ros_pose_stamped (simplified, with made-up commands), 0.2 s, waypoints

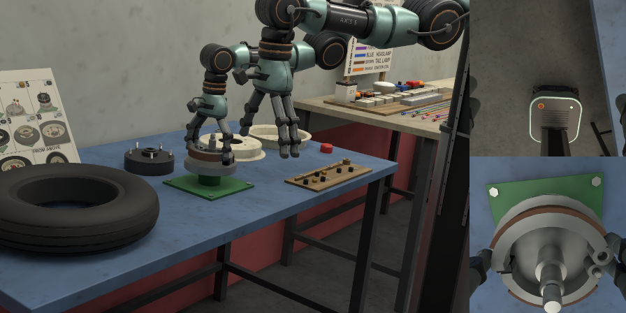R 498 -355 105, 1 0 -100, 30 -95 0, 102, tips 0 -60 146, 12 60 147, -12 59 147. L 638 91 256, 0 0 -100, 0 -100 0, 126, tips 0 75 145, 12 -74 147, -12 -74 147. Base. Camera 1285 995 528, -52 -81 -27, -85 52 9
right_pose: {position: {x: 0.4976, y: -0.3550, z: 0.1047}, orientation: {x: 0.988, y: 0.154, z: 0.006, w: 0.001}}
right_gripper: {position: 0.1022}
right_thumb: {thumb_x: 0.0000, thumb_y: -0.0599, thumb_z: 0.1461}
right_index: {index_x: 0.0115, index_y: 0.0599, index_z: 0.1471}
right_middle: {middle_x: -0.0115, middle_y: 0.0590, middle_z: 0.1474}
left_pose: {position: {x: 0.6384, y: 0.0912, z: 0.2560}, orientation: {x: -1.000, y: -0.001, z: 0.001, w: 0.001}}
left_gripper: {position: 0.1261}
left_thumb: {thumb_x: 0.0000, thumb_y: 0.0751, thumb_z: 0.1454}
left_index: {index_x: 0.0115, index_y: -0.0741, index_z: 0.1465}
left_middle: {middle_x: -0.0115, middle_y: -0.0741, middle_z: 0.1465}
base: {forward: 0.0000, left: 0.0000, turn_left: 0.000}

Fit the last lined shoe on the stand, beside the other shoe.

right_pose: {position: {x: 0.4977, y: -0.3553, z: 0.0991}, orientation: {x: 0.988, y: 0.154, z: 0.006, w: 0.001}}
right_gripper: {position: 0.0872}
right_thumb: {thumb_x: 0.0000, thumb_y: -0.0368, thumb_z: 0.1466}
right_index: {index_x: 0.0115, index_y: 0.0406, index_z: 0.1484}
right_middle: {middle_x: -0.0115, middle_y: 0.0426, middle_z: 0.1487}
left_pose: {position: {x: 0.6383, y: 0.0911, z: 0.2560}, orientation: {x: -1.000, y: 0.000, z: 0.002, w: 0.002}}
base: {forward: -0.0001, left: 0.0001, turn_left: 0.000}
